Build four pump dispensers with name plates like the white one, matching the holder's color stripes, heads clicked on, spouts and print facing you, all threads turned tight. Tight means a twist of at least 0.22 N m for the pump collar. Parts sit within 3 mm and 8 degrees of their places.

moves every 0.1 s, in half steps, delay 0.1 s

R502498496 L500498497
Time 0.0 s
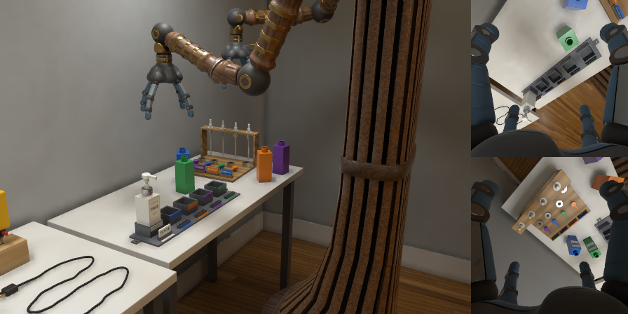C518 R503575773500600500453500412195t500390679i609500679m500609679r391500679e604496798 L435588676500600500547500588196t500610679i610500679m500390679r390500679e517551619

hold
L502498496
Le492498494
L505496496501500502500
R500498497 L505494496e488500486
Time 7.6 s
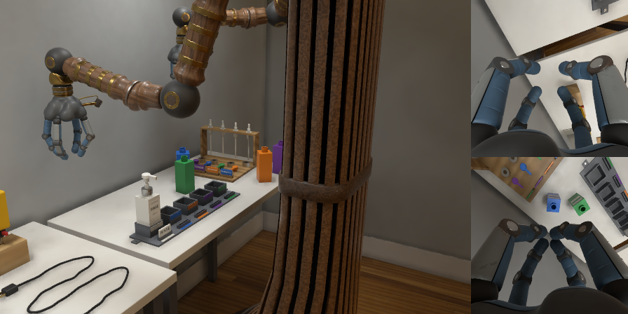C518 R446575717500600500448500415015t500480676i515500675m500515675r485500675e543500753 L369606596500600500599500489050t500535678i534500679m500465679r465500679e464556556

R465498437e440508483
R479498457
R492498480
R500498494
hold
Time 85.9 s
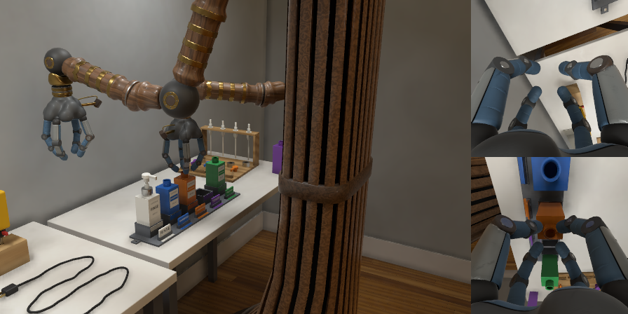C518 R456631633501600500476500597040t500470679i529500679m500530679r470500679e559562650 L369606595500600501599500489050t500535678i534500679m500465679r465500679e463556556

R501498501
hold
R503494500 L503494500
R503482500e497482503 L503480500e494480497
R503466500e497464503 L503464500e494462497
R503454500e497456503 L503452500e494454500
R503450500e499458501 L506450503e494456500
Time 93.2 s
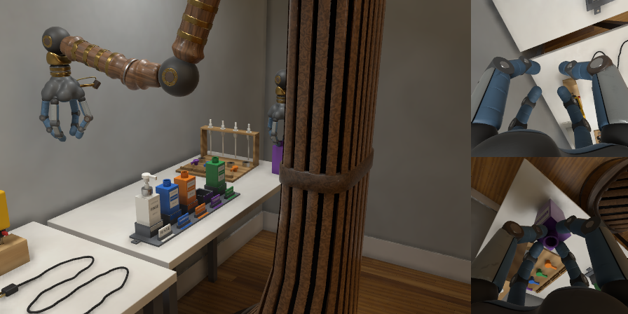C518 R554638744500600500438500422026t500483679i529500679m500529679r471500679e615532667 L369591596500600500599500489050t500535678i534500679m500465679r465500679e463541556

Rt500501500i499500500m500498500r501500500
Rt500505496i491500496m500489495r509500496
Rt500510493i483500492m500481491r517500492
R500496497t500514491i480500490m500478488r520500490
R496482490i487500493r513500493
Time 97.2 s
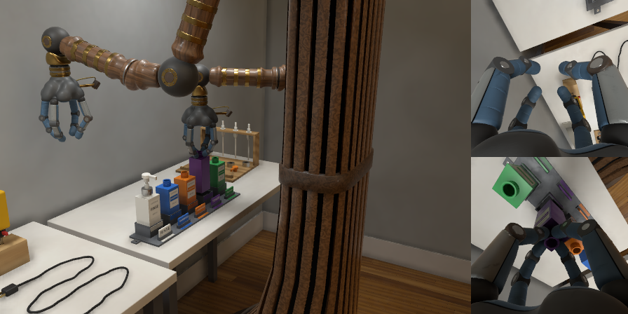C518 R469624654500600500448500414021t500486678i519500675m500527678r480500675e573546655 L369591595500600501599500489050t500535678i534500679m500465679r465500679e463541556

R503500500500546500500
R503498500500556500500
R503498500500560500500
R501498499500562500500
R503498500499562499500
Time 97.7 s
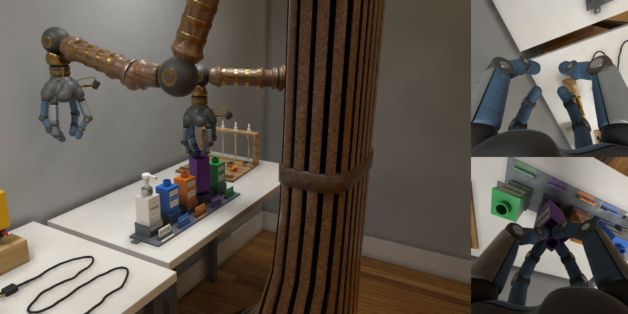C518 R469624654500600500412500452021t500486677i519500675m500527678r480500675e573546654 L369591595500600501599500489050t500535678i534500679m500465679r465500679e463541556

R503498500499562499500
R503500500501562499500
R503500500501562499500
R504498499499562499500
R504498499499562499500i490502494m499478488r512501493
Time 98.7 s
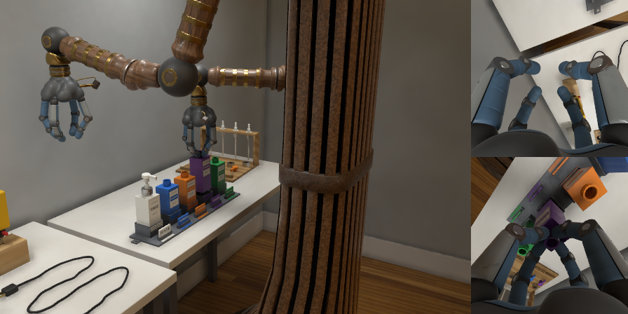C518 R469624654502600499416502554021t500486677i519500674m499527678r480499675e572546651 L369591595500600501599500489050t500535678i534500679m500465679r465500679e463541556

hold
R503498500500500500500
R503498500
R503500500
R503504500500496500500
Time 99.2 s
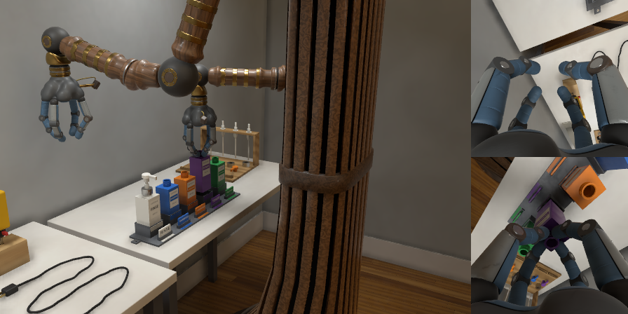C518 R469624654502600498416502555021t500486678i519500674m499527678r480499675e572546651 L369591595500600501599500489050t500535678i534500679m500465679r465500679e463541556

R503510500501494501500
R503514500
R506516500
R504524502
R503532500
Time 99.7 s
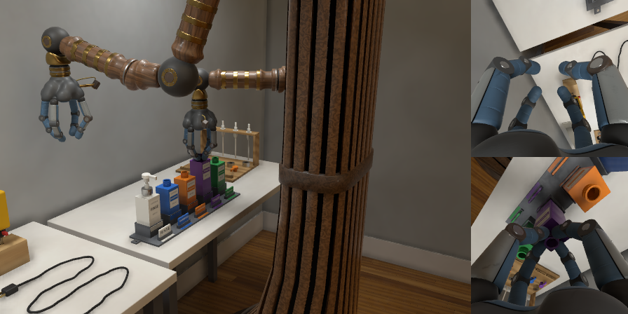C518 R469629654501600499415502552021t500486678i519500674m499527678r480499675e572546651 L369591595500600501599500489050t500535678i534500679m500465679r465500679e463541556

R501534501
R503532500
R503524500
R503514500
R503506500
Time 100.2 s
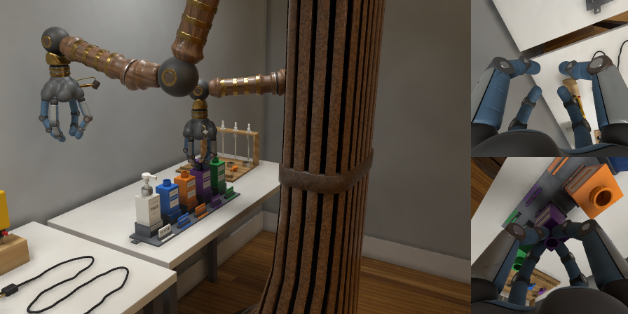C518 R469636654501600499415502552021t500486678i519500674m499527678r480499675e571546651 L369591595500600501599500489050t500535678i534500679m500465679r465500679e463541556

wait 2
Rt500505497i495500497m500489495r506501497
R501500501t500500499i499500500m500499500r501500500
Rt500499500i501500500m500501500r499500500
Rt500499500i501501500m500502500r499500500
Rt500498500i502501500m500502500r498500500
Rt500497500i503500500m500503500r497500500
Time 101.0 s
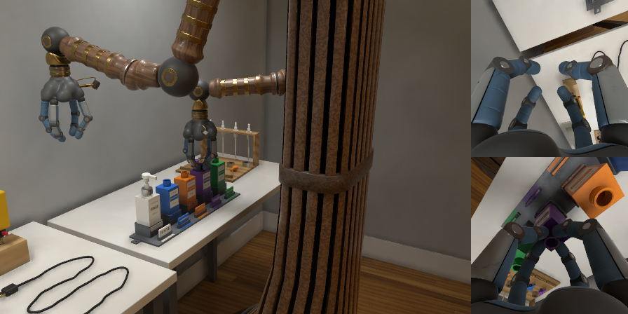C518 R469636654501600499415502552025t500484678i521500675m500529678r478499675e571546651 L369591595500600501599500489050t500535678i534500679m500465679r465500679e463541556

Rt500488500i510500501m500507500r491501501
Rt500485501i510500503m500509501r490501503
Rt500489501i507500503m500509501r493501503
Rt500497501m501507502
Ri499500501
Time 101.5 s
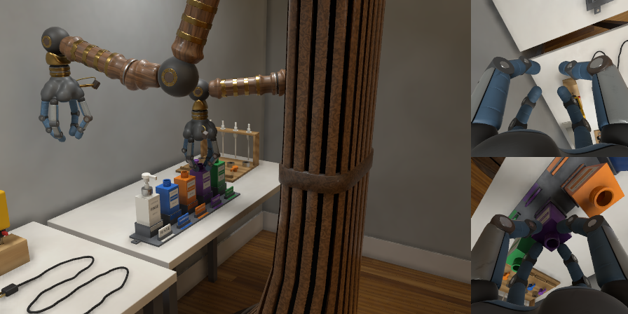C518 R469636654501600499415501552048t500469679i531500678m500537678r469500678e571546651 L369591595500600501599500489050t500535678i534500679m500465679r465500679e463541556

Rr499500502
Rm500497500r501500501
Rm500494500r502500501
Rm500493500r502500500
Rm500494500
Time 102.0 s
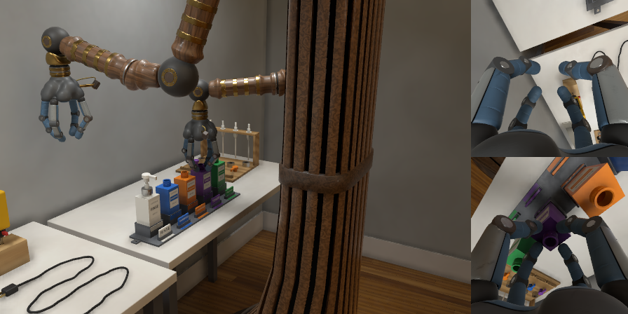C518 R469637654501600499415502552045t500470679i530500678m500535679r469500679e571546651 L369591595500600501599500489050t500535678i534500679m500465679r465500679e463541556

R503498500m500495499
R503496500m500496499
R503486500m499496499
R503468500m500498500
R507456510500498500500
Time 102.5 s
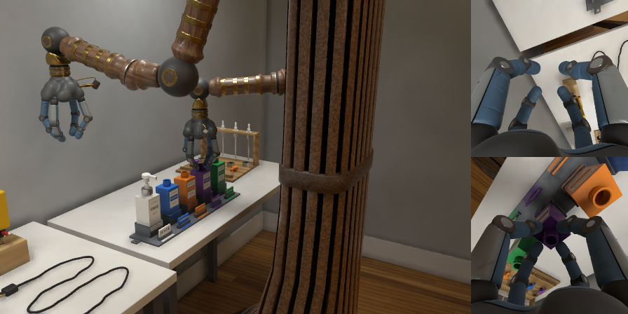C518 R469633654501600499415501552039t500470679i530500678m500529679r470500679e572546651 L369591595500600501599500489050t500535678i534500679m500465679r465500679e463541556

R515454530500494500500m500501500
R525460556500490500500
R536468584500486500500
R542476603500482500500
R545482609501480499500
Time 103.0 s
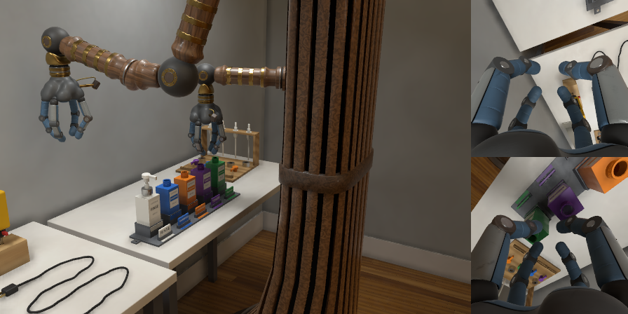C518 R477623672501600499409501542040t500470679i530500678m500530679r470500679e578545651 L369591595500600501599500489050t500535678i534500679m500465679r465500679e463541556

R546486610501478499500
R548486609501476499500e508500512
R547488607503474500500
R545488609501472501500
R545488609501472501500
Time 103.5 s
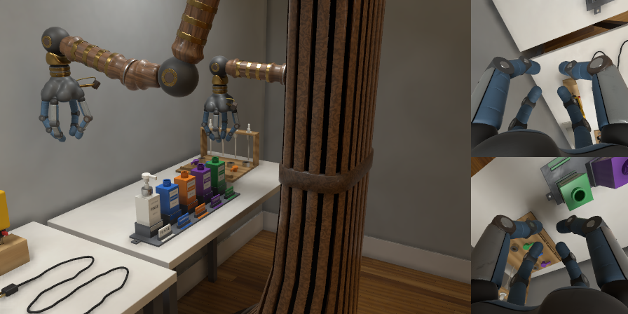C518 R489619702500600499402501519040t500470679i530500678m500530679r470500679e580545653 L369591595500600501599500489050t500535678i534500679m500465679r465500679e463541556

R544488607503470500500
R547488607501470499500
R547488607501472499500
R545488609503474500500
R545488609503476500500
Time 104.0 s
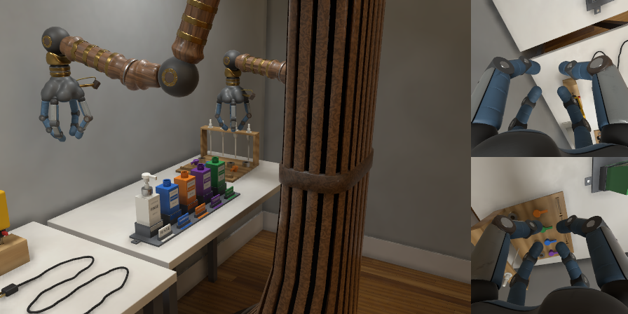C518 R501616733500600499400500491040t500470679i530500678m500530679r470500679e572546657 L369591596500600501599500489050t500535678i534500679m500465679r465500679e463541556

R545490606503478500500
R545492606503482500500
R544498604501484499500
R544504599501486499500
R539510582504490499500
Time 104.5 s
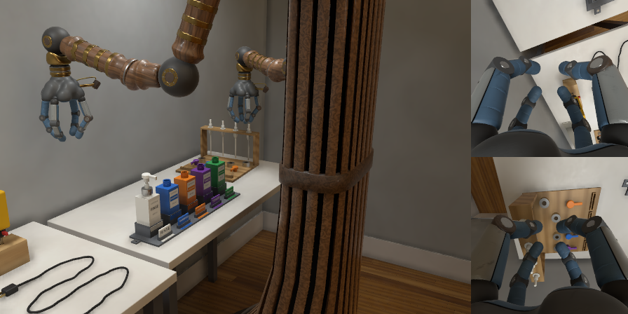C518 R514615762499600498404499474040t500470679i530500678m500530679r470500679e553546666 L369591596500600500599500489050t500535678i534500679m500465679r465500679e463541556

R530514557504492499500
R519512534
hold
hold
hold
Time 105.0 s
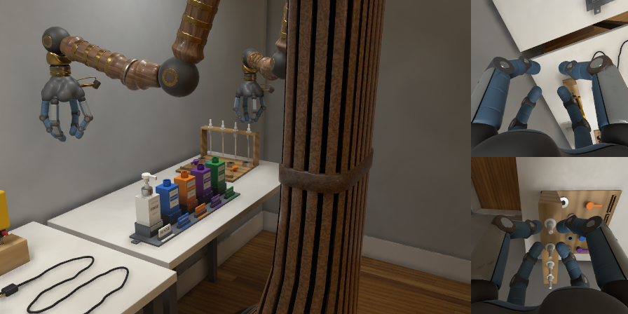C518 R518618771500600499405499470040t500470679i529500678m500530679r470500679e548545671 L369591596500600500599500489050t500535678i534500679m500465679r465500679e463541556

hold
hold
hold
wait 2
R500504497
R499516496
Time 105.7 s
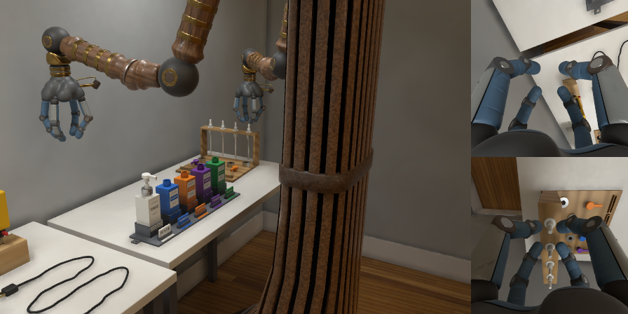C518 R518618771500600500404500470040t500470679i529500678m500530679r470500679e548545671 L369591596500600500599500489050t500535678i534500679m500465679r465500679e463541556

R500534497
R501546499
R500540500
R500528497
R502514496
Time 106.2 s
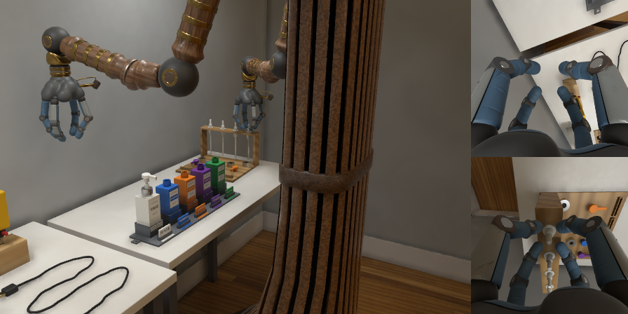C518 R517628771500600500404500470040t500470679i529500678m500530679r470500679e547545671 L369591596500600500599500489050t500535678i534500679m500465679r465500679e463541556

R503504497
hold
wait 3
Rt500505500i496500500m500495500r506500499
hold
Rt500505500i496500500m500495500r505500500
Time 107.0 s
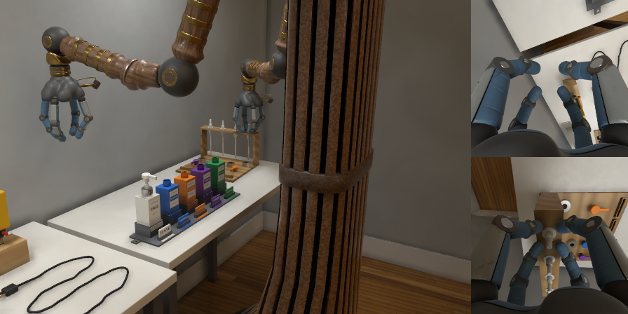C518 R518629771500600500404500470036t500473679i528500679m500528679r473500679e547545671 L369591596500600500599500489050t500535678i534500679m500465679r465500679e463541556

Rt500505500i496500500m500495500r505500500
Rt500505500i496500500m500495500r505500500
Rt500505500i496500500m500495500r505500500
Rt500505500i495500500m500495500r505500500
Rt500505500i495500500m500495500r505500500
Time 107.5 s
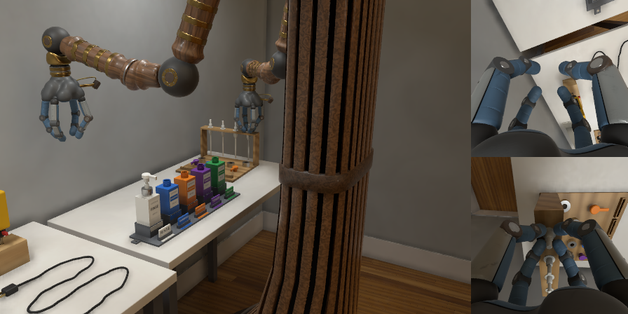C518 R518629771500600500404500470021t500481679i522500679m500521679r480500679e547545671 L369591596500600500599500489050t500535678i534500679m500465679r465500679e463541556

Rt500506500i495500500m500494500r505500500
Rt500506500i495500500m500494500r506500500
Rt500501500i495500500m500496500r506500500
Rt500500499i495500500m500499499r501500499
Rt500506497i495500497m500492496r506500496
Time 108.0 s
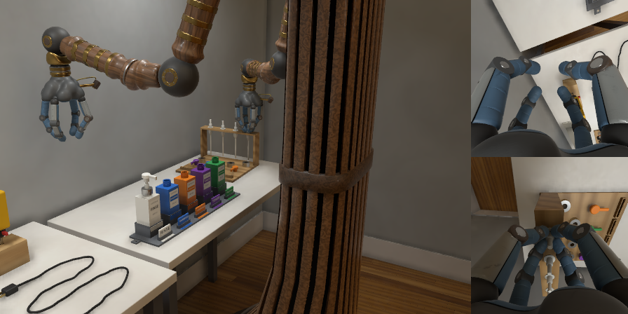C518 R518629771500600500404500470012t500484680i516500680m500516680r485500680e547545671 L369591596500600500599500489050t500535678i534500679m500465679r465500679e463541556

Rt500512494i489500493m500486492r513500492
Rt500514493i485500491m500482490r518500490
Rt500511494i488500493m500485492r515500492
R501488499r514500492
R501472499
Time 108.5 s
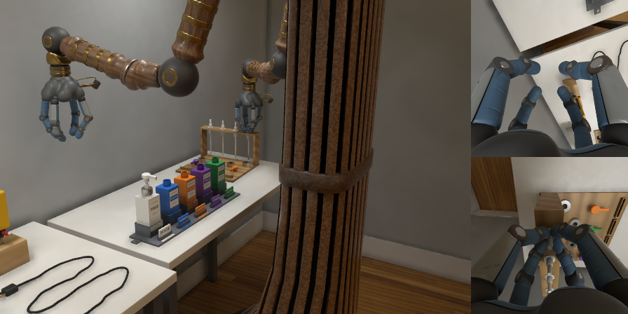C518 R518628771500600500404500470010t500486679i515500679m500516680r485500679e547545671 L369591596500600500599500489050t500535678i534500679m500465679r465500679e463541556

R500452497
R500432497
R501412499t500511494i487500493m499484491r515500492
R501392499t500512493i486500491m499482489r517500490
R501390499t500513492i484500490m499480488r518500489
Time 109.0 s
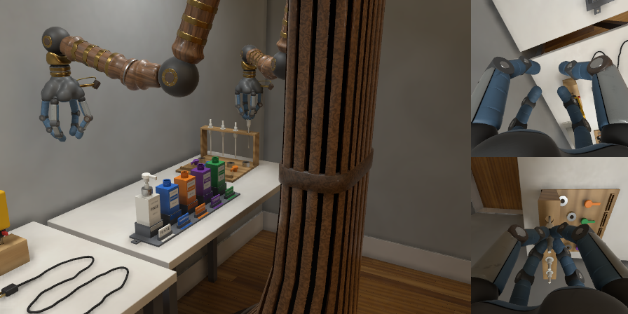C518 R518608771500600501404500470010t500486679i515500679m500515680r486500679e548545670 L369591596500600500599500489050t500535678i534500679m500465679r465500679e463541556

R501406499t500514492i483500490m499479488r519500489
R497430491
R491450476
R477466447
R463476414
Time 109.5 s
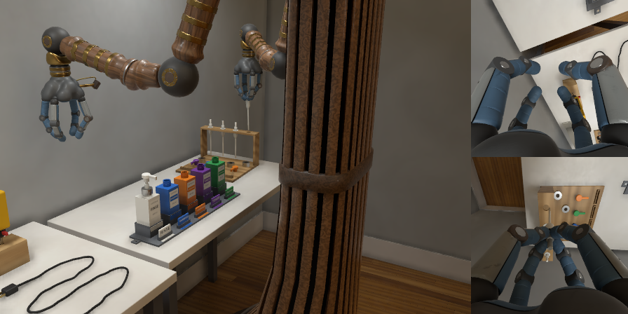C518 R515590765500600500404500470009t500487679i515500678m500515680r486500679e549545669 L369591596500600500599500489050t500535678i534500679m500465679r465500679e463541556

R453484395
R451492387
R448498384499502501500
R447502385
R447504385e547498486
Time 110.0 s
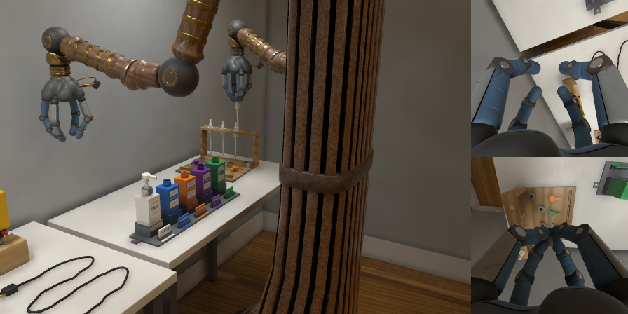C518 R501587734500600501404501471009t500487679i515500678m500515680r486500679e567547658 L369591595500600500599500489050t500535678i534500679m500465679r465500679e463541556

R448502387496502501500e538498494
R447502385
R449502385
R448502384499502501500
R448502384
